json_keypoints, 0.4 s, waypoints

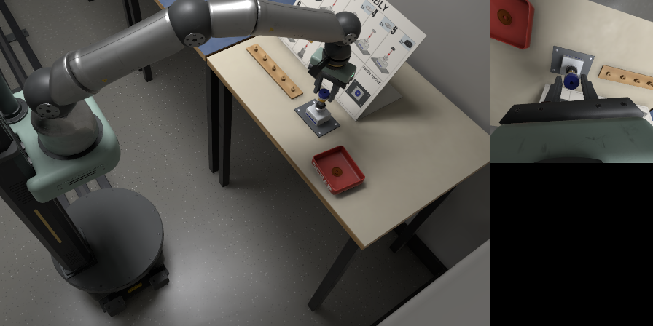R 672 -261 114, 0 0 -100, -33 94 0, 36. Base. Camera 6 -800 1030, 33 43 -84, 84 -54 5
{"arm": {"points": [672.0, -261.4, 233.6, 681.5, -287.7, 113.6, 662.8, -234.5, 113.7]}, "base": [0.0, 0.0, 0.000]}

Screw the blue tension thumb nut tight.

{"arm": {"points": [671.5, -260.6, 232.8, 699.1, -268.8, 113.0, 645.0, -253.0, 112.7]}}
